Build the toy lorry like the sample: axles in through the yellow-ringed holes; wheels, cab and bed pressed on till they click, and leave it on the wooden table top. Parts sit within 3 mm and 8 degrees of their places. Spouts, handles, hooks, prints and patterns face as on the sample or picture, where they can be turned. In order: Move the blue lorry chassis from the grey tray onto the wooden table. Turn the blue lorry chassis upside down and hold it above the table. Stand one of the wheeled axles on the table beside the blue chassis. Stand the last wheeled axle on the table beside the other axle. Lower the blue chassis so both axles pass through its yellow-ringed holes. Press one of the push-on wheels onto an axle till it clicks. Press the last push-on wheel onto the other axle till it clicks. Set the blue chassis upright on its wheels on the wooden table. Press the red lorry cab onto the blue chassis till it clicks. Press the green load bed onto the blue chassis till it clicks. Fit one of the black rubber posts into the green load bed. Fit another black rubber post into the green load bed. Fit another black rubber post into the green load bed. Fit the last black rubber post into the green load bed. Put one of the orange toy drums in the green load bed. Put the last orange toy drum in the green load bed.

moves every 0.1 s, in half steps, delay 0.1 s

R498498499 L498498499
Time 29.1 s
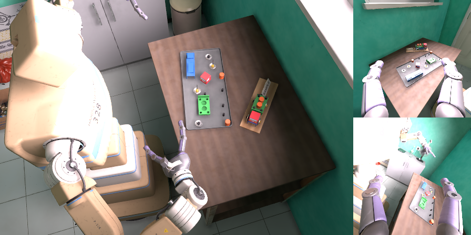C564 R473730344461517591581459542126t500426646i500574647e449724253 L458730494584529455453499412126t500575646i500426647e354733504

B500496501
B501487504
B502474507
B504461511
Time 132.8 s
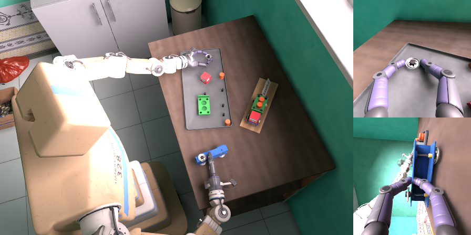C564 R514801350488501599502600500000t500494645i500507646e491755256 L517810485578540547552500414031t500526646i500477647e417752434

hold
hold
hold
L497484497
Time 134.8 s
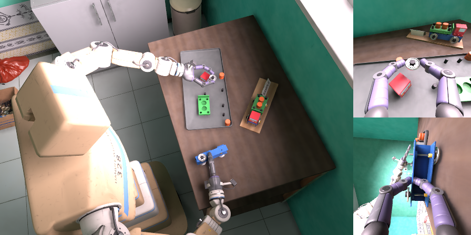C564 R514801350488501599502600500000t500494645i500507646e491755256 L519795442591541498497500400031t500525646i500477647e401747445

L502490432500528500500e518490503
L504490430500528500500e522490504
L504490432500526500500
L504492432498526501500
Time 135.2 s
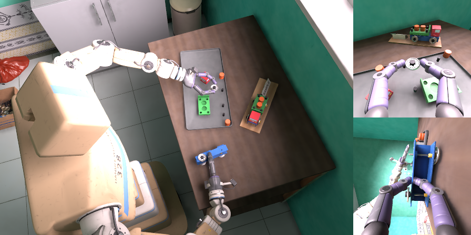C564 R514801350488501599502600500000t500494645i500507646e491755256 L520793428589540480478500402031t500525646i500477647e404746445

L504492432500528500500
L503494434500528500500
L504492432500528500500
L504494432500526500500
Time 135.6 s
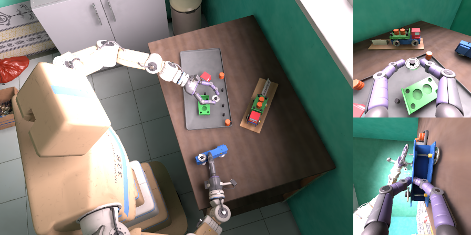C564 R514801350488501599502600500000t500494645i500507646e491755256 L521792414584540464460500408031t500525646i500477647e408745444

L504494432500526500500
L504496432500528500500
L504496432500528500500
L504496432500528500500
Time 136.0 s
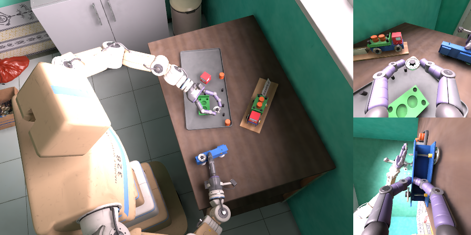C564 R514801350488501599502600500000t500494645i500507646e491755256 L522792400575540448443500418031t500525646i500477647e415745442

L504498432500526500500
L504498432500526500500e551486476
L504498432500528500500
L504496432500528500500
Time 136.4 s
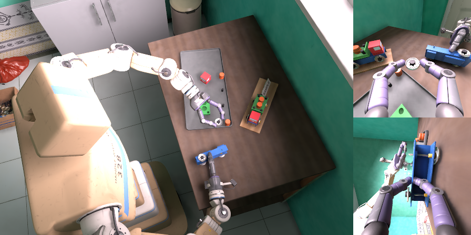C564 R514801350488501599502600500000t500494645i500507646e491755256 L523792386565540435429500429031t500525646i500477647e424744437

L504498430500526500500
L504498430500526500500
L505498434501526502500
L505496440501524502500
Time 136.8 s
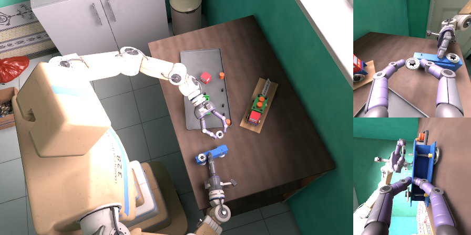C564 R514801350488500599502600500000t500494645i500507646e491755256 L524793371551540424417500444031t500525646i500477647e434741430

L504496444502522499500
L500498460502516499500
L498496473500510500500
L496498487
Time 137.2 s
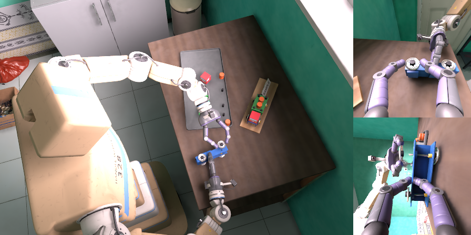C564 R514801350488500599502600500000t500494645i500507646e491755256 L525793361540541418410500456031t500525646i500477647e444737420

hold
hold
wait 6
L494496502
hold
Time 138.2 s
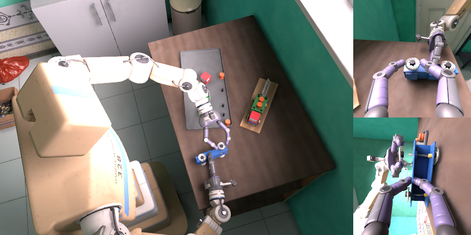C564 R514801350488500599502600500000t500494645i500507646e491755256 L525793360539540417410500457031t500525646i500477647e445737419

hold
hold
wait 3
L498502494499500498500
L499506490497502497500
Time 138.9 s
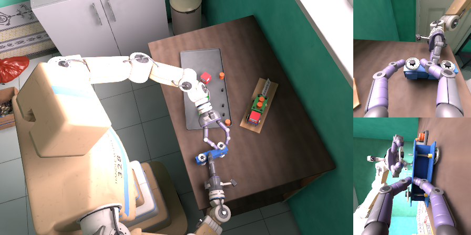C564 R514801350488500599502600500000t500494645i500507646e491755256 L525793360539540417410500457031t500525646i500477647e445737419

L498508488495502497500
L499506490
L498506494
L498504499499498498500
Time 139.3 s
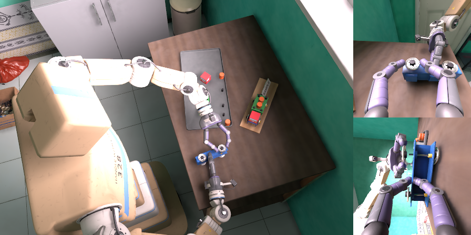C564 R514801350488500599502600500000t500494645i500507646e491755256 L526795358539538416409500458031t500525646i500477647e447737415

L496502499
L496502499
L496502499
L496502499
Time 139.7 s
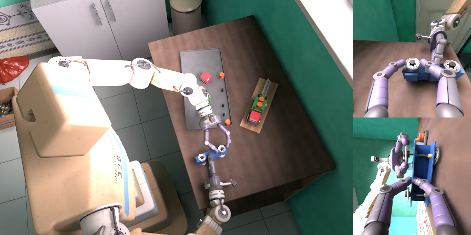C564 R514801350488500599502600500000t500494645i500507646e491755256 L526796358540537416410501457031t500525646i500477647e447738413

hold
hold
hold
L494498500t500494499i500509498
